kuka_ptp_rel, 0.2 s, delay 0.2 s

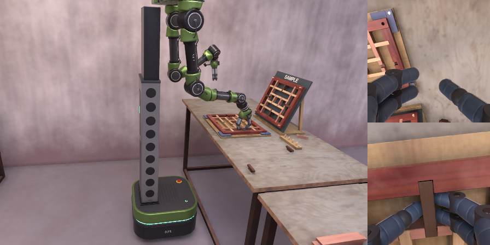R joints -11 2 80 -10 -45 -164, 519 -152 16, -5 0 -100, -100 1 5, 9, tips 0 -14 144, 12 12 146, -12 12 146. L joints -2 -4 132 -41 -103 -121, 439 286 292, 14 3 -99, 28 96 7, 23, tips 0 21 145, 12 -20 147, -12 -19 146. Torso joints 774. Base. Camera -296 -1723 677, 23 91 -34, 97 -22 5

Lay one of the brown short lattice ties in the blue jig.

R: GRIP(8.5)
R: SET_thumb({thumb_x 0.0, thumb_y -10.1, thumb_z 3.1})
R: SET_index({index_x 0.0, index_y 7.8, index_z 3.1})
R: SET_middle({middle_x 0.0, middle_y 8.4, middle_z 3.1})
